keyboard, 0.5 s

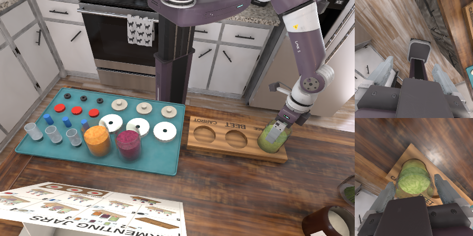R 388 530 414, 1 100 -1, -72 0 -70, 94. L 494 341 766, 0 100 0, -77 0 -63, 94. Base. Camera 641, 6 76 64, 100 -8 0

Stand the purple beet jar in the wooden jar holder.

R> a22 r46 s3 e4
